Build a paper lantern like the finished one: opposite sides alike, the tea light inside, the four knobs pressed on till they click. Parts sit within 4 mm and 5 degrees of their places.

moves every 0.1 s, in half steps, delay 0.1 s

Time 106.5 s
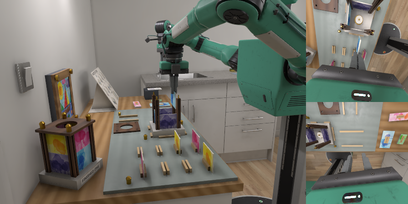C514 R511531575500600499469501595032e575500639 L516548480499600505599501513002e549475390

L521448590504500502500e490478572
L521450586e492480571
L520458579504500500500e495482566
L516478558
L510496535
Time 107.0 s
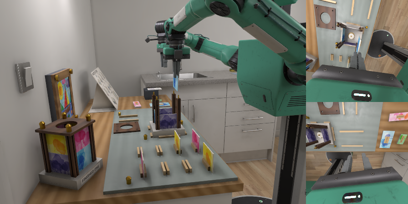C514 R511531575500600499469501595032e574500639 L521535504499600508599500512002e548468409

L505514513
L502524501
L503518497502500501500
hold
hold
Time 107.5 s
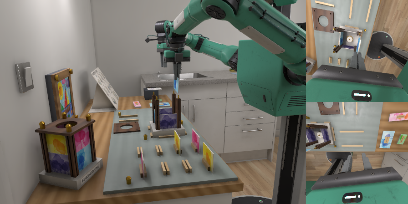C514 R511531575500600499469501595032e574500639 L522539507499600509599500512002e546469413

hold
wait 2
L502498496
L502498496
L502498496
hold
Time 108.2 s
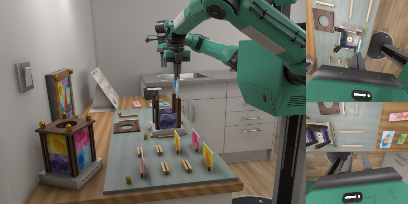C514 R511531575500600499469501595032e574500639 L522539507498600509599500512002e546469413

hold
L503512499500502500505
L502526501
L502528501
L502522501e494508508
L503516497e498504505
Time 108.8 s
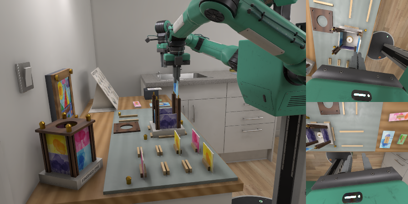C514 R511531575500600499469501595032e574500639 L522543507499600509599500512002e545471413

L504510495
L504510495497500501500
L503514499494500499500
L500524504490500498500
L501538507487500499500
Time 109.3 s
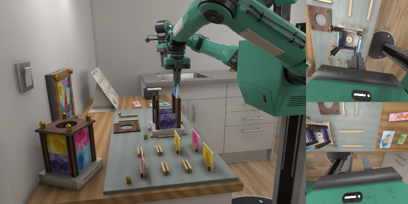C514 R511531575500600499469501595032e574500639 L522548507499600506599501512002e544472415

L500558504491500500500e485522533
L502576501e483530523
L503586497500500500500e479538517
L502586496e479542517
L503578499500500500500
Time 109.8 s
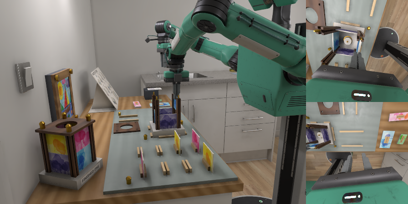C514 R511531575500600499469501595032e574500639 L522563508500600500599500512002e540478422

L503564499
L503542499
L503524497
L503510497
hold
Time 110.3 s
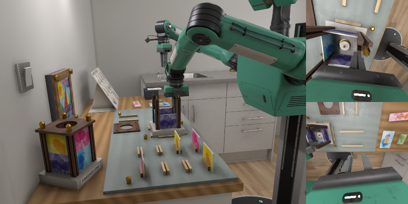C514 R511531575500600499469501595032e574500639 L521580508500600500599500512002e536486424

hold
L501500498500500500515
hold
hold
hold
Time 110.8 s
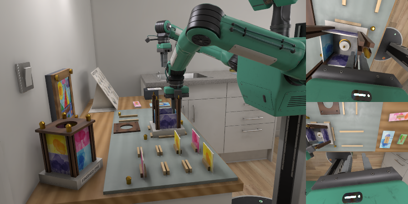C514 R511531575500600499469501595032e574500639 L521581508500600500599500512017e536487424

L503484499
L503464499e507480499
L503438497e512468492
L502412496e517460486
L500398485e522456475
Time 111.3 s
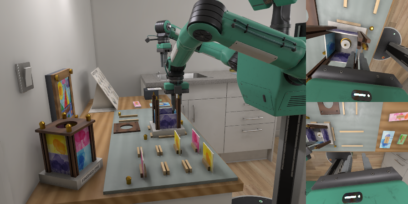C514 R511531575500600499469501595032e574500639 L521574508500600500599500512017e538483423

L500398470e524458460
L499422447e523470444
L496458421e519484428
L494496405e515500417
L494528401e511514417
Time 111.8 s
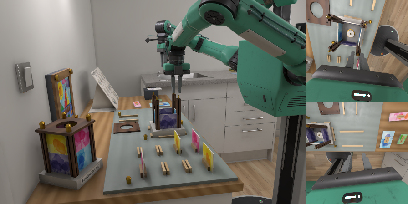C514 R511531575500600499469501595032e574500639 L521553497500600500599500512017e544473410

L495550404e507526424
L496558411e509530430
L495560412e510534434
L495560412e511536435
L497560413e513534438
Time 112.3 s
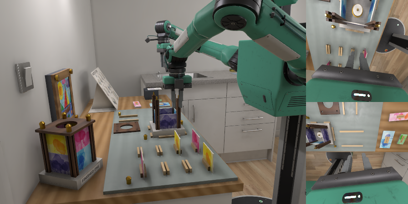C514 R511531575500600499469501595032e575501639 L518565472500600500599500512017e548479389

L498558420e514532445
L497548437
L498534460
L499518478
hold
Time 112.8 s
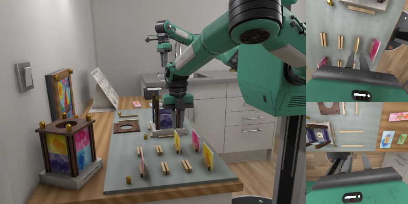C514 R511531575500600499469501595032e575501639 L517579454500600500599500512017e551486376

L502500496
hold
hold
L502518501
L502538501
L502542501
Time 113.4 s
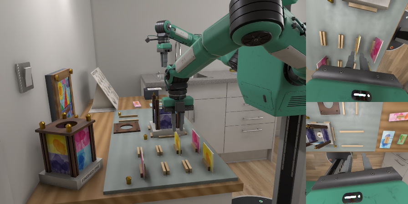C514 R511531575500600499469501595032e575501639 L517582453500600500599500512017e551488375

L503530499502498501500e490514507
L504516500
L503504499500500500500
hold
L501498498500500500483
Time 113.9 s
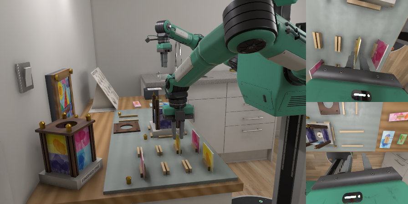C514 R511531575500600499469501595032e575500639 L517589453500600500599500512017e549491376

hold
hold
hold
hold
hold
L503480499
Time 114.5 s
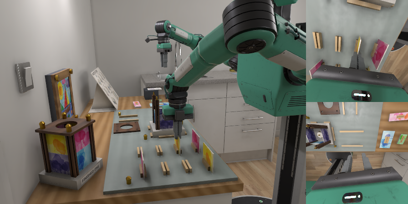C514 R511531575500600499469501595032e575500639 L517589453500600500599500512002e549491376

L503460499500496500500
L503438499502482501500
L502422501502468501500e523458493
L501412507502456501500e523450502
L501412518502450501500e519450511
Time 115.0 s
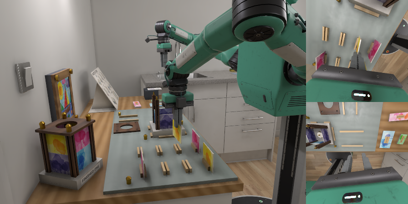C514 R511531575500600499469501595032e575500639 L517574453499600501596500529002e553485375

L499420528504448502500e513454519
L497430536504448502500e509456528
L496438542504448502500e503460538
L498444548502448501500e499460546
L498450554502448501500e498460554
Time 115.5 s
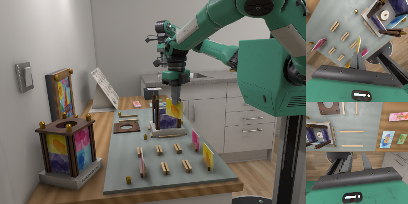C514 R511531575500600499469501595032e575501639 L516555463497600503571500571002e556471381

L497456560503448503500e497462560
L496462564503448503500e497464566
L495464566503448503500
L497468566501448503500
L497468566501448503500
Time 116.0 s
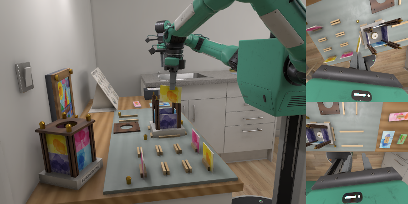C514 R511531575500600499469501595032e575500639 L514544480494600502529500596002e556460397

L497472565501450503500e503472576
L499476556501456503500e506476570
L500486539501468503500
L500496524501480503500
L500498509
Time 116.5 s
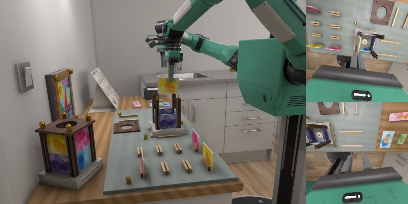C514 R511531575500600499469501595032e574500639 L514539495492600499490500600002e558454415

hold
L503498497500500500500
hold
L503502499500500500505
L503514499
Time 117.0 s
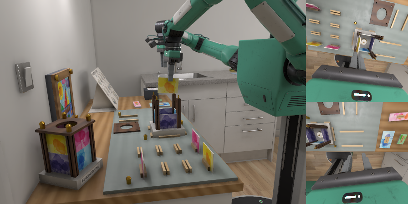C514 R511531575500600499469501595032e574500639 L513539496491600499488500599002e558453417

L503528499499500502500
L503530499
L501524498
L503514497
L507508499
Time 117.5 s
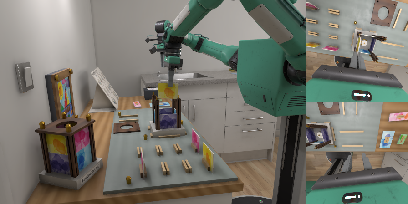C514 R511531575500600499469501595032e574500639 L513545496491600499488500599002e556455418

L505510498501500498500e495506506
L501516498501500494500e487514505
L496524498500500489500e477528503
L493536497501500487500e471536502
L495552496501500492500e472536505
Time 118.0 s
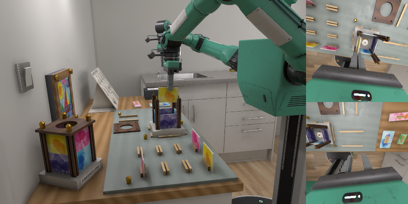C514 R511531575500600499469501595032e574500639 L513551496496600499488500599002e553458419

L499558497502500496500e474532508
L503550499
L503536499
L503518497
L503504497
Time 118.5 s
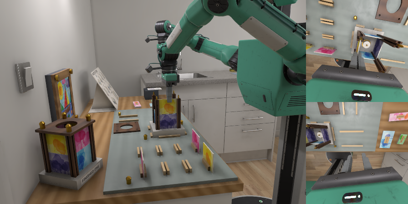C514 R511531575500600499469501595032e574500639 L512563496499600500488500599002e548465420

hold
L503500499
L503500499500500500515
hold
hold
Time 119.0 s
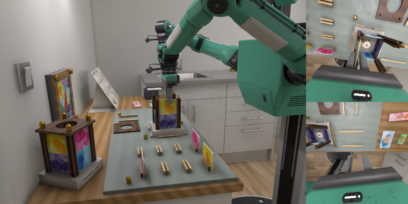C514 R511531575500600499469501595032e574500639 L512564496500600500488500599017e547466420

hold
L503494499
L503480499
L502464496500502500500
L504464491500510500500
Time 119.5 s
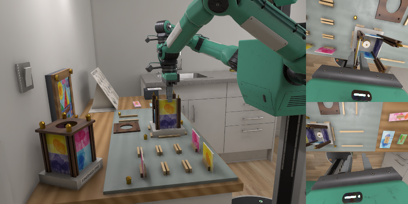C514 R511531575500600499469501595032e574500639 L512561496499600500488500599017e548465420

L510474478500520500500e507492479
L520490454500532500500e510496454
L530504428500544500500e508506427
L535514413500550500500e511512413
L535518406500552500500e514516410
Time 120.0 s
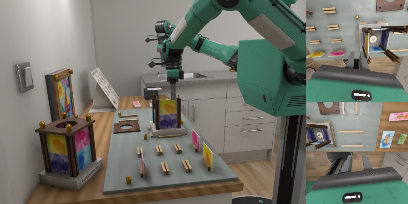C514 R511531575500600498469501595032e574500639 L517558485499600500516500599017e551463409

L537520407500552500500e518520410
L537520407500552500500e523522409
L537522407498552499500e527526411
L538524405498550499500e531530411
L538524405498550499500e537532412
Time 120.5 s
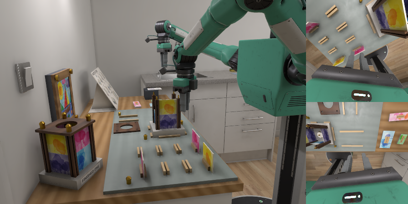C514 R511531575500600499469501595032e575500639 L526564459499600500561500579017e557468383

L538524405500552500500e545530413
L539524408500552500500
L538524410498552499500
L536526411498552499500e555568411
L533528416498548499500e557570416
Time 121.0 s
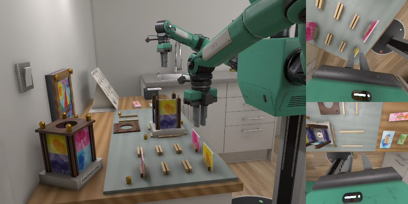C514 R511531575500600498469501595032e575501639 L536571434499600500591501541017e570477359

L525528434498540499500
L517526457500530500500e530540463
L509526480500518500500e511544476
L505526494498510499500e493536490
L502518501e489516500
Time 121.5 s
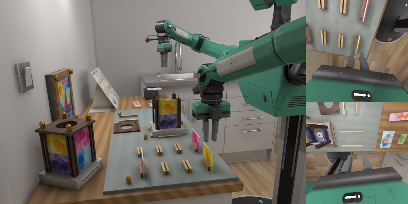C514 R511531575500600499469501595032e575501639 L540579422500600500599500514017e581492344

hold
hold
hold
hold
L501498498
L501508498
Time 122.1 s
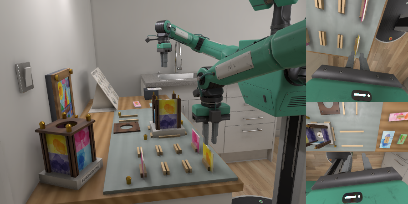C514 R511531575500600499469501595032e574501639 L540580422500600500599500513017e580494344

L500528500502500501500
L498540499
L499536497
L500524500
hold
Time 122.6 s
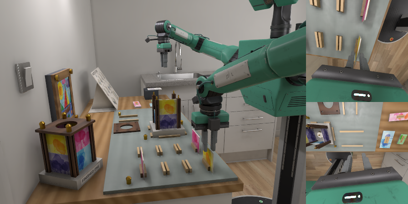C514 R511531575500600499469501595032e575501639 L540588422500600500599500513017e578498344

hold
L503498499
L503498499500502500483
hold
hold
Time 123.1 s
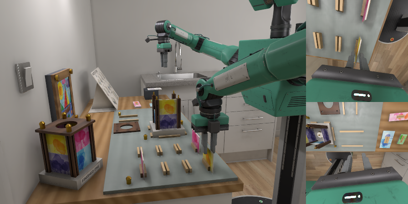C514 R511531575500600499469501595032e575501639 L540589422500600500599500512016e577499344

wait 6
L502500501
hold
hold
L503480499
L502460501500496500500e508478501
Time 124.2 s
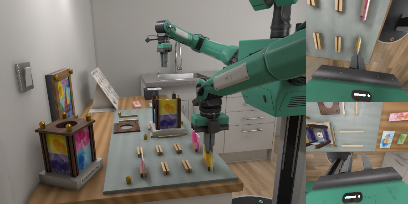C514 R511531575500600499469501595032e574501639 L540589422500600500599500512002e577499344

L501442507502488501500e512468503
L496434518502480501500
L490432542502472501500
L482436564502468501500
L478442580502464501500
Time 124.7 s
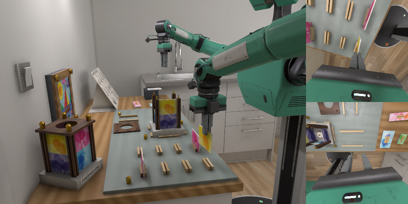C514 R511531575500600499469501595032e575501639 L538572429499600501596501529002e578491346

L477446586502464501500e444448571
L476450588502464501500
L475452590504464502500
L475452590504462502500
L473452589504462502500e461460583
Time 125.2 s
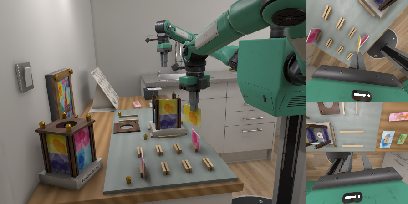C514 R511531575500600499469501595032e575500639 L532560450498600502583500556002e564478365

L473454591503464503500e465458587
L474454592503464503500e470462587
L475456590502464501500e473468589
L475454590502464501500e478472589
L473454589503464503500e483474591
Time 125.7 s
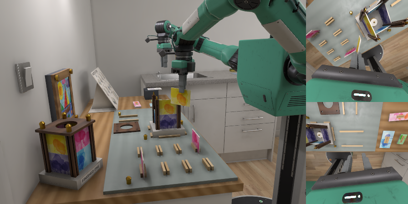C514 R511531575500600499469501595032e575500639 L523546478496600503555500583002e555467388

L473456589503464503500e488474591
L475456590501464503500
L476458588501464503500
L475464585503464503500e496488592
L477468582503464503500e500490592
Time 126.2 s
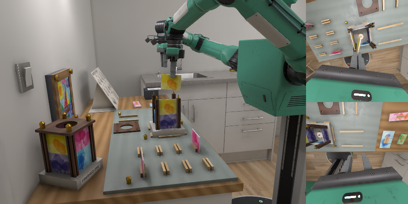C514 R511531575500600499469501595032e574500639 L517536500494600502527500596002e552460414

L478474578501464503500e500496592
L482486571501464503500
L487508549500470504500
L493528525501478503500
L498534505502486501500
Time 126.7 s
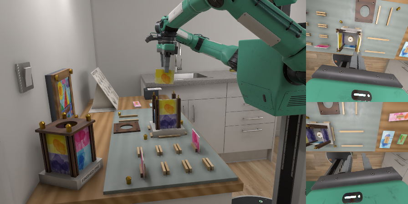C514 R511531575500600499469501595032e574500639 L511533521491600499493500600002e552459436

L501532498
L503518497
L503504499499500502500
hold
hold
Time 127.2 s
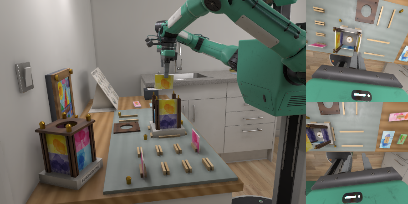C514 R511531575500600499469501595032e574500639 L510539521490600499488500599002e551462438

L503498497
hold
L503506497500500500505
L502522495501498498500e496508505
L502530495
L502526496
L503518499
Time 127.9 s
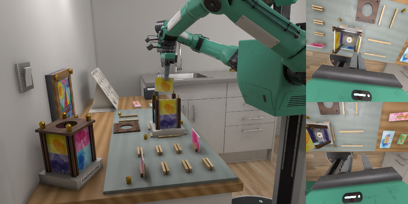C514 R511531575500600499469501595032e574500639 L510543521491600499487500599002e550462438

L505512498
L505510498501500498500
L503512499502500496500
L499520497501500492500
L495530498500500489500
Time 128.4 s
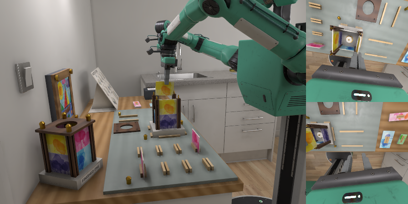C514 R511531575500600499469501595032e574500639 L511547521493600500487499599002e549465438

L495542498500500489500
L499556497e481534509
L501556498501500498500e486528511
L504544500e489524510
L503526499e491516505
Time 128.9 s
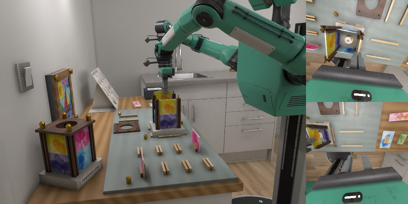C514 R511531575500600499469501595032e574500639 L509560521500600500487500599002e544473439

L503510497e496508505
hold
hold
hold
L503500499500500500515
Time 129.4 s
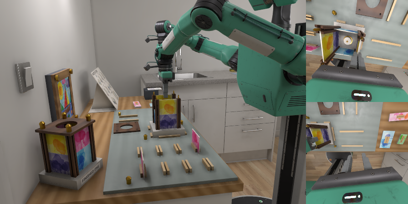C514 R511531575500600499469501595032e574500639 L509563521500600500487500599002e543474440

hold
hold
hold
L502486496
L502468496500502500500
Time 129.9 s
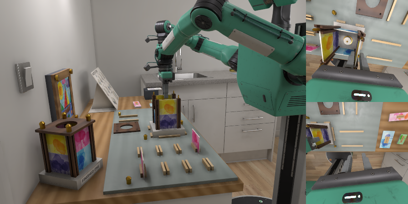C514 R511531575500600499469501595032e574500639 L509563521500600500487500599017e543475440

L504450491500512500500
L509440480500524500500
L520446456502536501500e508476449
L532464424502548501500e509478421
L541482402500554500500e509486401
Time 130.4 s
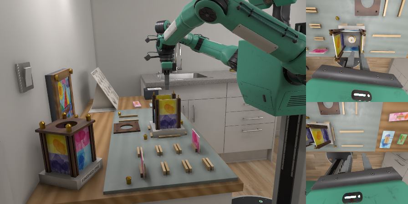C514 R511531575500600498469501595032e574500639 L512551514499600501509499600017e545470432

L545492395498556499500e510496395
L546496393498554499500e513502392
L546502393500554500500e518508392
L546508393501554498500e522514392
L545514393499554497500e525522395
